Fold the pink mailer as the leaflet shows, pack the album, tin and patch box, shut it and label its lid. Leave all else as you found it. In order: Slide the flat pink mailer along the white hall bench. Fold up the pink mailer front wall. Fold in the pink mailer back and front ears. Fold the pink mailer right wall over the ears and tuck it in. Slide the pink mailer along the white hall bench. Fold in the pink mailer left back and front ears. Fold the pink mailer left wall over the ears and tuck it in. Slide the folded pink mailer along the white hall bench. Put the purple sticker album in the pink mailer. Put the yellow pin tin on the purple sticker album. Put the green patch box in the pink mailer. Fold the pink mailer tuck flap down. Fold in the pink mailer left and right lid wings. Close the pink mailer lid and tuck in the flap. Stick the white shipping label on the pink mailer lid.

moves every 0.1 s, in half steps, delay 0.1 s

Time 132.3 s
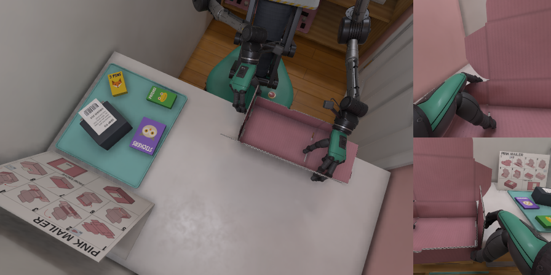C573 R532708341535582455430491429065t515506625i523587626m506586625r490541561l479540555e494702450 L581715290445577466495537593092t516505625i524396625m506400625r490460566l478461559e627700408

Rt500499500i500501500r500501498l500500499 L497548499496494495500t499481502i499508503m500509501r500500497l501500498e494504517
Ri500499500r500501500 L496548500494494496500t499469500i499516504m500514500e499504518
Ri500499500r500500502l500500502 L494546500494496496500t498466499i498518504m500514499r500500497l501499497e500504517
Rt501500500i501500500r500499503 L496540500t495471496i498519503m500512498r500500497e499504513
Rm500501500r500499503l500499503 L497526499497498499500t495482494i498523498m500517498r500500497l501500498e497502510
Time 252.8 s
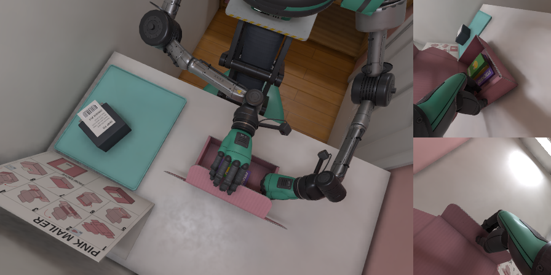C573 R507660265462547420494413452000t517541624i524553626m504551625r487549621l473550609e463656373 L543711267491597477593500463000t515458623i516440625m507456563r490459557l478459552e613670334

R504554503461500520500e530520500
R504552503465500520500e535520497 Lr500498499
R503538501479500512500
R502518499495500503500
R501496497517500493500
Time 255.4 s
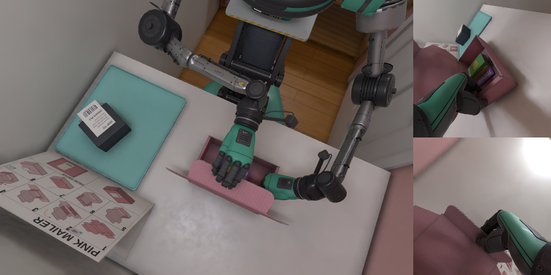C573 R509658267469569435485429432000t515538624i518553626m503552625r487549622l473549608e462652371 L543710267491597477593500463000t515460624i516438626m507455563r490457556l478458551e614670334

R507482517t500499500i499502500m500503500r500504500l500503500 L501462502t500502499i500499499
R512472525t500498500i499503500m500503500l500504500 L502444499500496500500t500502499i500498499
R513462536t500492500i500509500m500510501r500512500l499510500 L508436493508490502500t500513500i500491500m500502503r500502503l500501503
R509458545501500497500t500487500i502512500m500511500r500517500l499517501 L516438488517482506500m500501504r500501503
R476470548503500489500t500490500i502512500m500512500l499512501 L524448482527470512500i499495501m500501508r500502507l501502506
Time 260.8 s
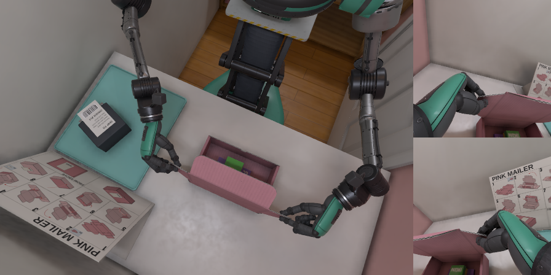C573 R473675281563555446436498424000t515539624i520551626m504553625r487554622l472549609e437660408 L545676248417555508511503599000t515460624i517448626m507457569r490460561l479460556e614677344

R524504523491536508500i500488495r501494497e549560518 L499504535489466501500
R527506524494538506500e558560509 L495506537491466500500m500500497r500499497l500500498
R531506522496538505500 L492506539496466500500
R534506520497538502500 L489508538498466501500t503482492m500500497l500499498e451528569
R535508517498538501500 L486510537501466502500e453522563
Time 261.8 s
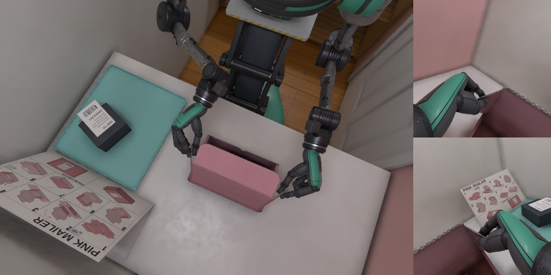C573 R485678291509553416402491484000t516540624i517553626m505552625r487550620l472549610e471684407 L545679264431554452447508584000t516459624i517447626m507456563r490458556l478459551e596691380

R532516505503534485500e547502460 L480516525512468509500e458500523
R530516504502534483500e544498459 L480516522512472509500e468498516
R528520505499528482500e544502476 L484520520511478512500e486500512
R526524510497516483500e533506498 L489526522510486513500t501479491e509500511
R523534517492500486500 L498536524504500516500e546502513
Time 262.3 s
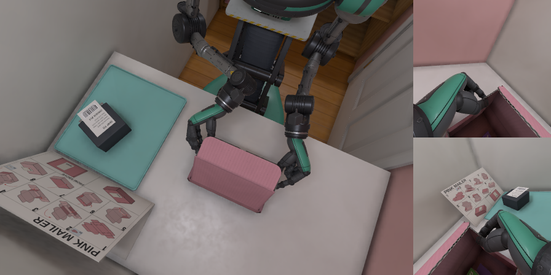C573 R490680293492552415401504511000t516540624i516553626m505552625r488550621l472549610e480684400 L543681270440553440428496569000t516461625i517449625m507455563r490457556l478459551e590691384

R518546524487484489500 L505546525500516516500e589498516
R513556527483474494500t500520492m500496498r500499500 L509556525495524516500e613490517
R511560524482472496500e465510581 L511558524493526516500e605484519
R510552517486478496500 L505550518493522513500e572486517
R507530508 L498530508
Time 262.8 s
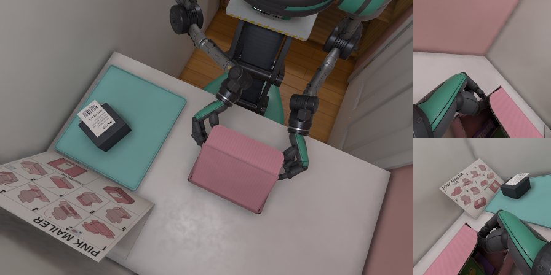C573 R494690300504541409401511500001t514538625i517554626m505554625r488549621l472549610e475687414 L545691276428542445436490576000t515462625i517448625m507455563r490457556l478459551e610689389

hold
Lt505476491
hold
Rt502511496i503489496m500497498
Rt500499500i500499500m500499500 Li504521491
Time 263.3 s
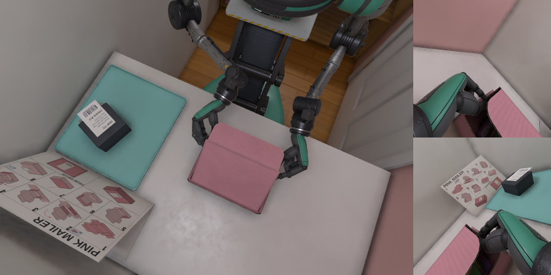C573 R494693301508538408401511496002t513538625i517554626m505555626r488549621l472549610e474688418 L546694277425538446439490578000t514463625i517448625m507455563r490457556l478459551e614688391

Ri499501500m500501500r500501500l500501500
R504506495t499499500i498501500m500503501r500502500l500502500
R503504496502496499500t499499500i499504500m500503500r500503500l500503500 L494504501
Rt499499499i499503499m500504500r500504500l500504500
Rt500493499i500511498m500507500r500507500l498512501
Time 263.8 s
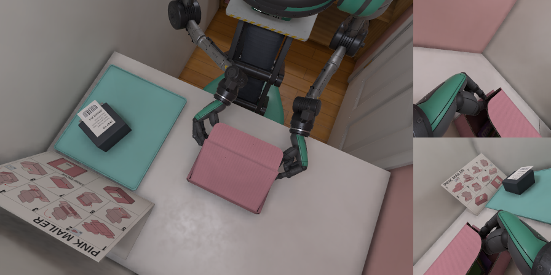C573 R495693301510538408401512495008t514534625i516557627m505557626r488551621l472551609e474687418 L546694277425538447439490579000t514462625i516448626m507455563r490457556l478459551e614688391

Rt501487499i502515496m500509500r500512500l499519500
Rt501484500i504521496m500513501r500516501l500522500
Rt501483500i503523497m500514500r500518501l500523499
Rt500483500i502517501m500518499r500520501l500520499
Rt500484500i502512502m500521498r499522500l501517498
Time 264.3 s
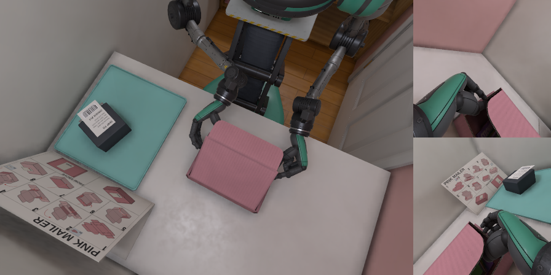C573 R495694300510539408401512494048t515516624i519583623m504574626r488571622l472579610e474687418 L545694277424538447439489579000t514463625i517449625m507455563r490457556l478459551e614688391

Rt500490500i501505502m500514499
Rl501504499 Lt506476490
Ri500500501l500501500
Rr500501500
hold
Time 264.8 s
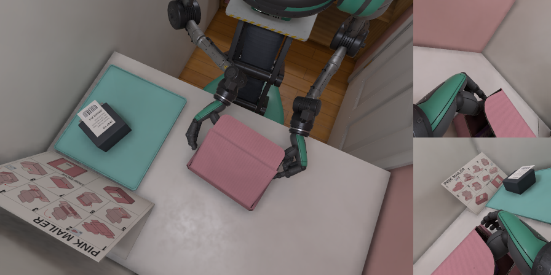C573 R495694300510539408401512494073t515503624i521591625m504591625r487590622l473593608e474687418 L545694277424538448440489579000t514462625i517449625m507455563r490457556l478459551e614688391

hold
R499500503
R501500506
R501500511
R502498515
R496496525
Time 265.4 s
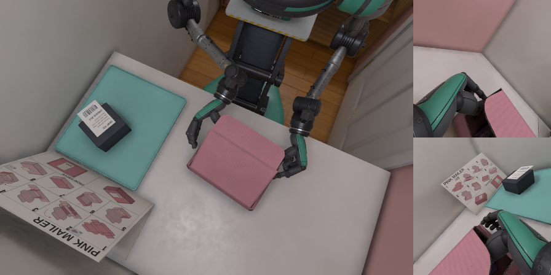C573 R495693303510539408401512494073t515503624i521591626m504591625r487590622l473592608e474688420 L545694277424538448440489579000t514462625i517449625m507455563r490457556l478459551e614688391

R490494540
R482492546501498502500
R480488541505494504500
R476482527512488509500
R479474512520478516500e445476503
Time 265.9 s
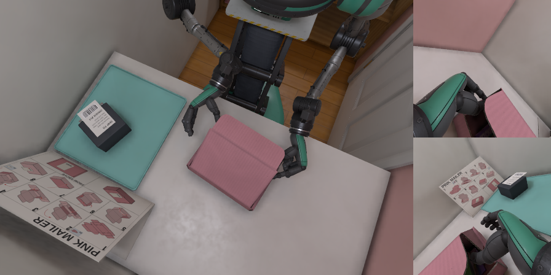C573 R491691312512541410401510491073t515503624i521591626m504591625r487591622l473592608e469686428 L545694277424538448440489579000t514462625i517449625m507455563r490457556l478459551e614688391

R481466499528470521500
R484464493533466525500
R488464491534464524500
R489466488533466525500
R490466487533466525500e457464451
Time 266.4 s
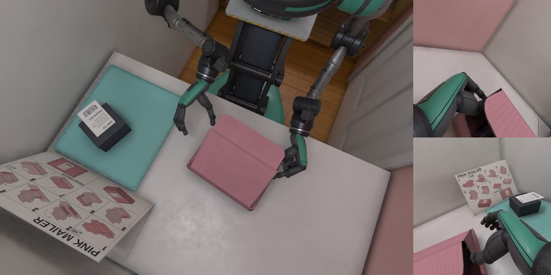C573 R487683312525569432408495462073t515503624i521591626m504591625r487591622l473592608e453678422 L545694277424538448440489579000t514462625i517449625m507455563r490457556l478459551e614688391

R491464484535464526500
R496464481535464526500
R502468478534466524500
R513474474531468522500
R524478468527470519500 Lt507476490i504519491
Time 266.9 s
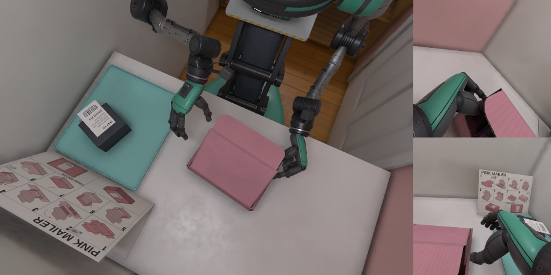C573 R487676308523590464426492433073t515503624i521591626m504591625r487591622l473592608e447669405 L545694277424538448440489579000t514462625i517449625m507455563r490457556l478459551e614688391

R535482460527472519500
R544480452528470521500
R554482449528470521500e535458403
R560488451525472520500
R568496453520478516500 Li504518492
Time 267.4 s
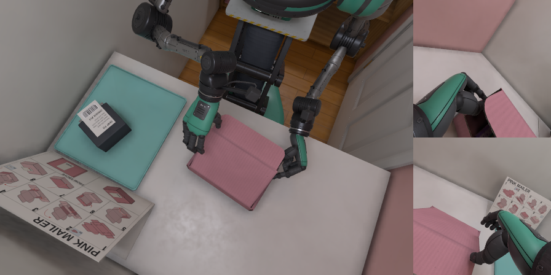C573 R499672297511599492447499415073t515503624i521591626m504591625r487591622l473592608e455660381 L545694277424538448440489579000t515462625i517449625m507455563r490457556l478459551e614688391

R579504456514482513500e553460431
R585510459510486510500e552456437
R585512459509488509500e562462443
R567512467507492505500e557476459
R534506483
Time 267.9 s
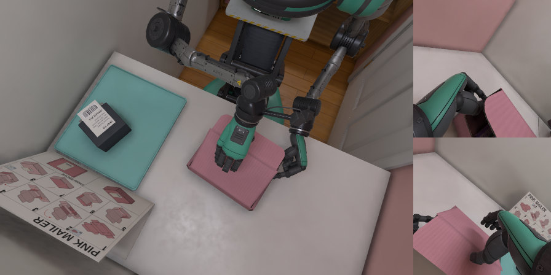C573 R519674288502600505458505409073t515503624i521591626m504591625r487591622l473592608e470651366 L545694277424538448440489579000t515462625i517449625m507455563r490457556l478459551e614688391

R509500495
hold
hold
R498500501500500500500
R500500500 Lt505482493i503514494
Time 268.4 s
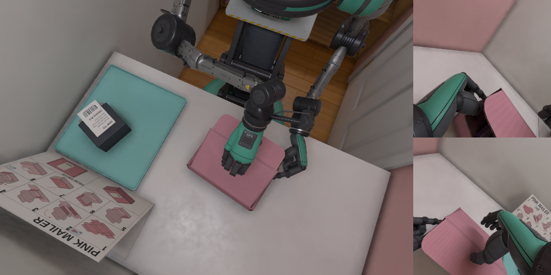C573 R520674287502600504458505409073t515503624i521591626m504591625r487591622l473592608e471650365 L545694277424538448440489579000t515462625i517449625m507455563r490457556l478459551e614688391

Lt502494498i501505498
Lt500501500i500499500
Lt499501500
Lt499502500i499498500
Lt499502500i499498500
Lt500505499i499493499m500500502r500501501l500501501
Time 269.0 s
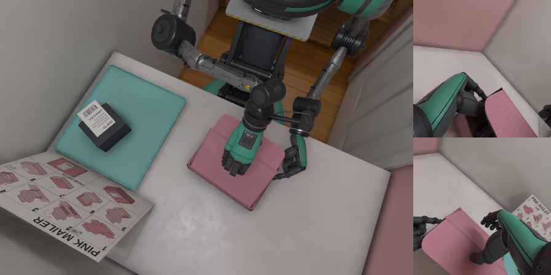C573 R520674287502600504458505409073t515503624i521591626m504591625r487591622l473592608e471650365 L545695277424539448440489579000t515465625i517446626m507455563r490457556l478459551e614688391

Lt500509500i498486499m500499504r500501502l500501504
Lt500513500i498483500m500501504r500502506l500501503
Lt500509500i499488500m500502507r500501504l501501506
Rt501501500 Lm499501504r500501507
Li500499500m499499504r500501505l501501504
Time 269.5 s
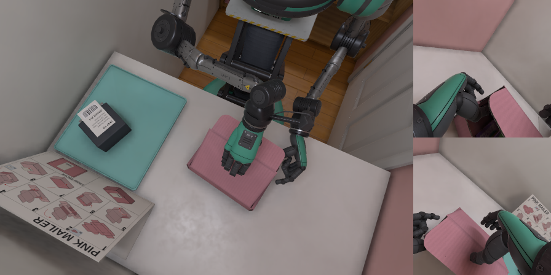C573 R520674287502600505458505409073t515503624i521591626m504591625r487591622l473592608e471650365 L545695277424539448440489579019t515477625i515429625m507456569r490459561l478460556e615688390

Lm500500502r500501504l500500502
L501500502m500500502l500500501
Lm500500502r500500501
L506498503m500500502
L513498507
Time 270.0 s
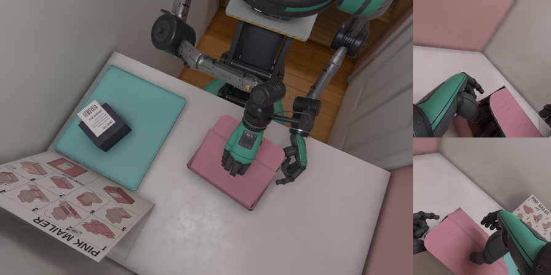C573 R520674287502600505458505409072t515503624i521591626m504591625r487591622l473592608e471650365 L545695278424539448440489579020t515477624i515428625m506456573r490460566l478461559e615688391

L523498512
L534496515m500500501
L551492508500504500500
R500500500 L557490496501510497500
L541490470498526492500
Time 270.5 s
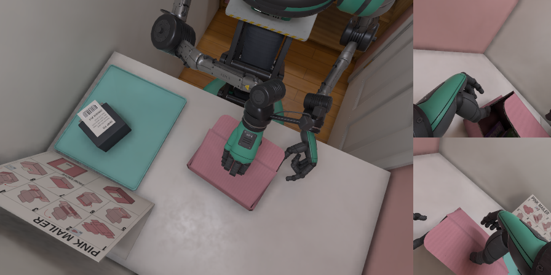C573 R520674287502600505458505409072t516503624i521591626m504591625r487591622l473592608e471650365 L554693280423539450442489580020t515478624i515428625m506456574r490460566l479461559e622686394

L516492447497542486500e621430380
L500492434496552481500
Rt499500500 L492494433495552480500
L492494440496546481500
L490494449498538485500e528398386
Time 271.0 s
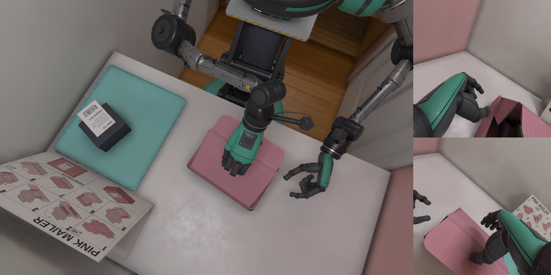C573 R520674287502600505458505409072t515503624i521591626m504591625r487591622l473592608e471650365 L555692267415549480476498597020t515477624i515428625m506456574r490460566l479461559e648666365

L489496451497534486500e505414403
L482498451497532486500e484436415
L474500446498530488500e467458425
L464500444498528488500e450488436
L451502438497532486500
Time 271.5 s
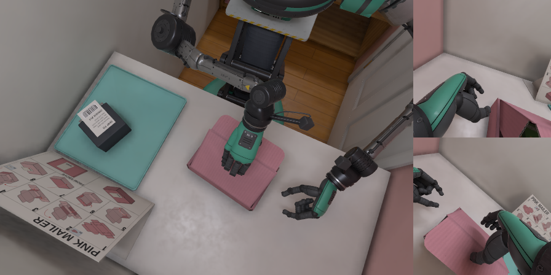C573 R520674287502600504458505409072t515503624i521591626m504591625r487591622l473592608e471650365 L550692255419558505506500600020t515477624i515428625m506456574r490460566l479461559e648647340

L435502424495542482500
Rt501500500 L421502428495548482500
L413506443496544484500
L410512479497534486500
Rt501500500 L410516523497522490500
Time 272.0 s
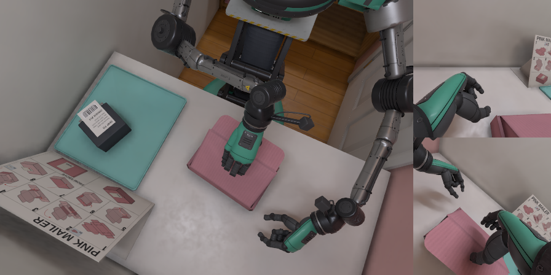C573 R520675287502600505458505409073t515503624i521591626m504591625r487591622l473592608e471650365 L529694240435569532545500590020t515477624i515428625m506456574r490460566l479461559e611652320

L414520555497512495500
L417522569e502516508
L436516558
L468508529
Rt499500500 L492500507
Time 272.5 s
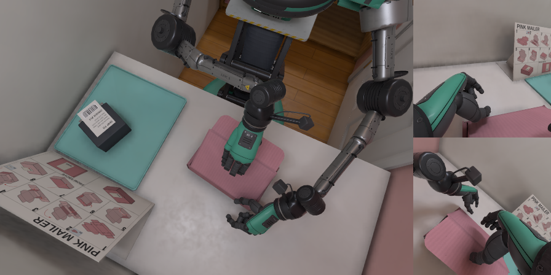C573 R520674287502600505458505409072t516503624i521591626m504591625r487591622l473592608e471651365 L512698253438571535549500587020t515477624i515428625m506456574r490460566l479461559e609655321

hold
hold
R502500508500510500500 L500506504
R504500516500520500500e503494496 L500512509
R506498519500524500500e501484493 L502520512500502500500
R505500518500522500500e498478492 L507524512
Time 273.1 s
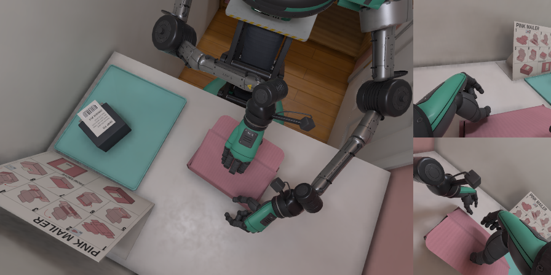C573 R521675288503600504452505412072t515503624i521591626m504591625r487591622l473592608e472650365 L512700254438571535549500587020t515477624i515428625m506456574r490460566l479461559e609656322

R506514515500514500500e494486497 L507524512
R505530513e494500501 L507526512
R502540503497502504500e494512506 Lt496506501
R496540493494500506500t501501500e497514506 L502512503499500498500t495507501
R489536485491500505500e497512506 Lt495507500
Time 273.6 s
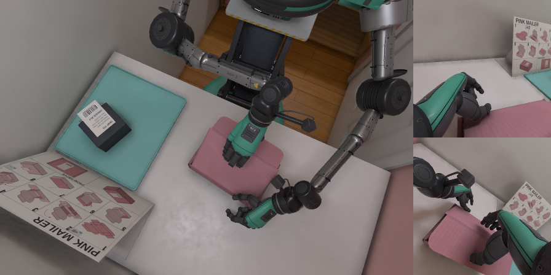C573 R522679292502600503443504418074t514501624i521591626m504591625r487591622l473592608e471648365 L513704257438570535550500587016t518473624i515428625m506456574r490460566l479461559e610657323

R487532480491500505500t502504501 Lt494508500
R481528474 Lt493509500
R480524472t502506501 Lt493510501
R484514479t502509501 Lt492510501
Rt501510501 Lt492511501
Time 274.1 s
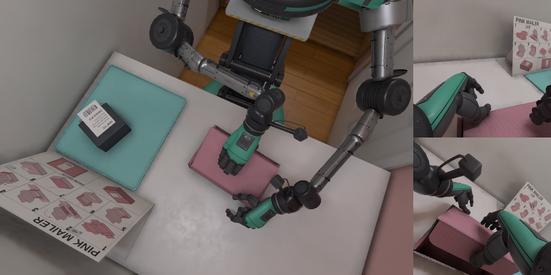C573 R519687287499600499443499418078t515497624i521591626m504591625r487591622l473592608e470650366 L513704257439571535550500587016t518474624i515428625m506456574r490460566l479461559e610657323

R497502495t501511501 Lt491511501
Rt501511501 Lt491512501
Rt501511501
Rt501511501 Lt491513500
Rt501511501
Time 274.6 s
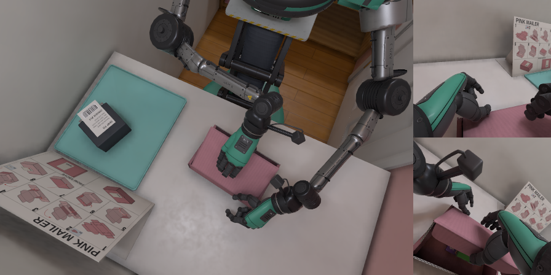C573 R518688286499600499443499418075t515501624i521591626m504591625r487591622l473592608e470650366 L513704256438571535549500587017t517475624i515428625m506456574r490460566l479461559e610657323

Lt490514500
hold
hold
R501512502495498503500 Lt489515500
R505524509492498507500
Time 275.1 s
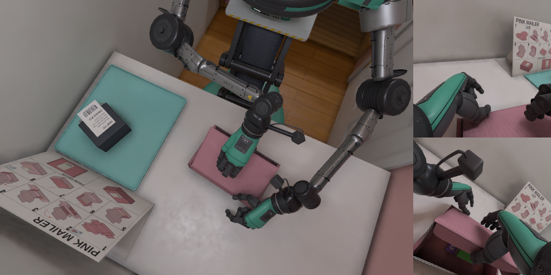C573 R518688286499600499443498418072t515504625i521591626m504591625r487591622l473592608e470650366 L513704256438571535549500587018t516475624i515428625m506456574r490460566l479461559e610657323

R507530512491498508500t501508500
R510528513492498507500t501506500 Lt496508499
R508528514498498501500t501504500 Lt497506500
R508532514505498497500t501501500m500498501 Lt499504500
R506528510507500496500t501500499i500497500 Lt501503500
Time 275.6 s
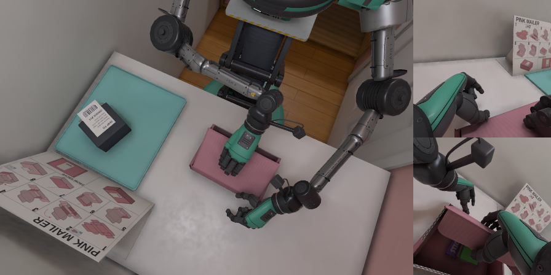C573 R520693288495600492445490417069t516509625i521593625m504593624r487592621l473592608e470654368 L513705257439571535550500587027t509484624i515428625m506456574r490460566l479461559e610657323

Ri500495500m500494501 Lt502501500
Rt500501499i500493500m500492501r500496501 Lt503500500
Rt500502500m500491501r500495501 Lt504499500
Ri501492501m500490502 L503498496t504498500i500502500
R501516502t500503501r501495501 L519478480498500501500t503494500i500504500
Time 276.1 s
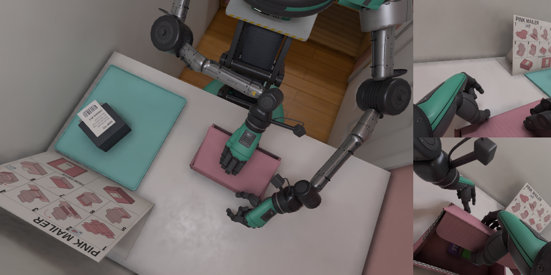C573 R520694289494599491445489417076t515503624i521594624m504595624r487593621l473592608e470654368 L514705257439571535550500587025t512483624i515428625m506456574r490460566l479461559e610658323

R501514502i501491501m500489501r501495501 L542456465494500501500i500505500
Ri500491501m499488501r500494501 L574454468488498502500t501495500i500505500
L595464486484500504500t501495500i500505500
Rt500506501i500491501m499487500 L607470495482500505500t500495500i500505500
Ri500491501 L603472500481500506500t500495500i500505500
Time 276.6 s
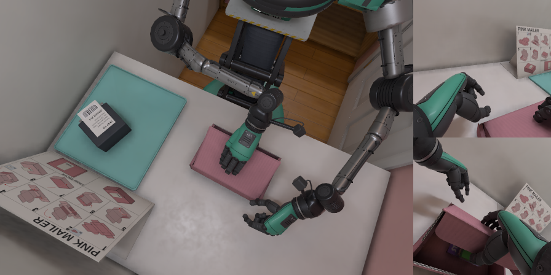C573 R520694289494599491445489417077t515501624i521592625m504594626r487592622l473592608e470654368 L530696252437573528549510586015t515475624i515435625m506456574r490460566l479461559e625655327

Rt500507501i500494501m500496500r500499500l500496501 L592478517474500507500t500495500i500505500
Rt501511501i500493501m500497500 L580484540466500510500t500495500i500505500
Rt500510501m500498500 L564490558462500510500t500495500i500505500e586492576
Rt500508500m500496500 L551496567460502511500t500495500i500504500e572496579
L543500570461502513500t500495500i500503500
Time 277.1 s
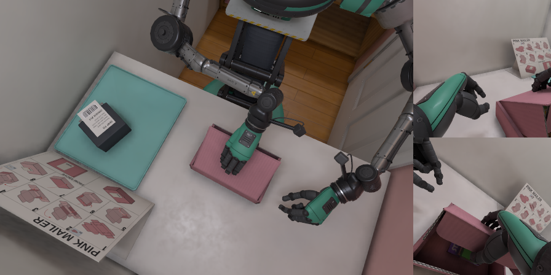C573 R520694289494599491445489417075t515505625i521594625m504595625r487594621l473588609e470654368 L550691258433573509547534581005t515469624i516442626m506456574r490460566l479461559e643653340

L541504569463500512500t500495500
Ri500492501 L538502568463500512500t500497499i500504499
Rm500497501 L530500570458500512500t501492497i502509497m500500498r500500498l500500499
L517502575454500512500t500499500i500499500m499500500r500500501l501500500
L493502577452500513500m500500501r500500501e430586629
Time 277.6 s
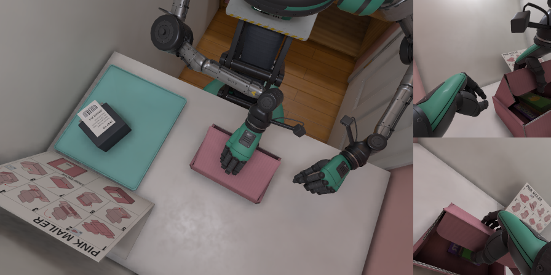C573 R520694289495599491445490417074t515505624i521594625m504595625r487594621l473588609e470654368 L560689275426565483542565563000t515462624i517448625m506456574r490460566l478461559e650664367

L473500575451500514500i499496501m500500501r500500501l500500501e415574614
Rm500496501 L460500568453500515500
L455500559458500512500
L446500539466500510500
L440504520476500506500
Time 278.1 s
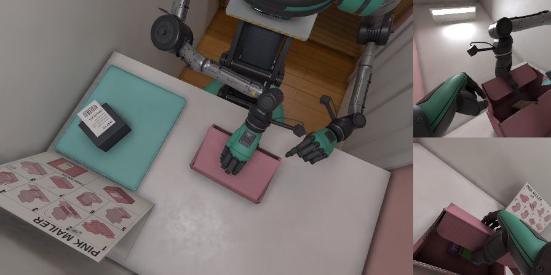C573 R520694289495599491445490417074t515505624i521594625m504596625r487594621l473588609e470654368 L555688293420544458534589530000t515462624i516444625m506456574r490460566l478461560e630682395

L436504501485500506500e457520492
L442504494490502503500e473514481
L464504493e487508484
L486502496498500501500e494502494
hold
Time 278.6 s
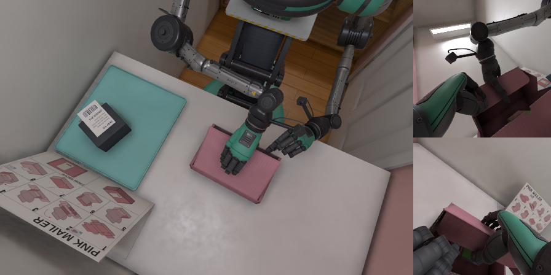C573 R520694289495599491445490417074t515505624i521594625m504596625r487594621l473588609e470654368 L541688295419535453530594517000t515462624i516444625m506456574r490460566l478461560e619686395

hold
R501512502t500503500i500495500m500497500r500498500 L494494485
R502508503t500501500i500498500m500499500r500499500 L488488475
R503508505t500499500i500501500m500501500r500501500l500501500 L489492476
R504508507t500498500m500501500r500501500 L493500488
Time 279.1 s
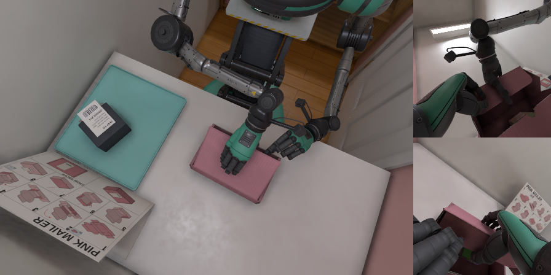C573 R520694289495600492445490417075t515505624i521595625m504596625r487594621l473588609e470654368 L539687293419534453530594517000t515462624i516445625m506456574r490460566l478461560e618687392

R505510509507500496500t500497500i500501500m500501500r500502500l500502499 L497508495
R505510509507500496500t500496500i500501501m500501501r500501500l500503499 L499512498i499497501
R504512507508500493500r500500501 L501516502i499496501
R503512505510500492500i500498501l501500500 L504520507i499496501
R503514505510500494500i500496501l500499500 L506524510i499496501
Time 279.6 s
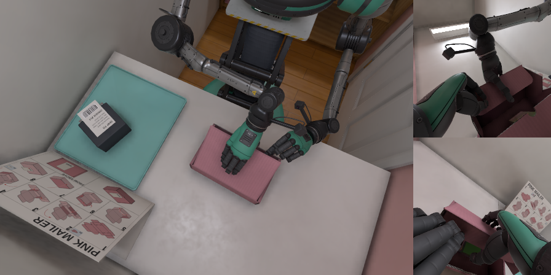C573 R521694291497600494445493417084t515502624i521601625m504602624r487599621l473592608e470655368 L539688292419534453529594517000t515462624i516446625m506456574r490460566l478461560e617687392

R503516505510500494500m500497501l499500500 L505524513i499496501
R503516505i500496501l499501500 L504522511
R503516505509500495500i500495501m500496501l500501500 L503518510i499496501
Rr500499500 Li499495502
Ri500495501
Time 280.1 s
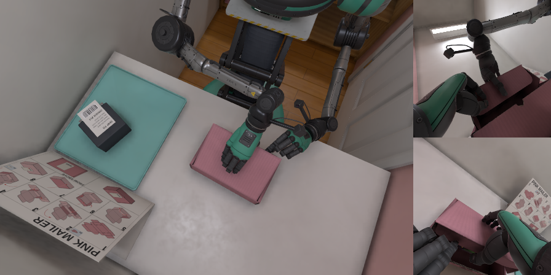C573 R522695292499600499445499417085t515501624i521600625m504602625r487598621l473592608e471655368 L541694296419534452530594517000t515462624i516446625m506456574r490460566l478461560e616687396

Ri500495501m500495501r500499500
Li499494501
Ri500494501m500494501 L499500498
R502514503 L505498504
R502518503t500501500i500494501 L511494515i499494501
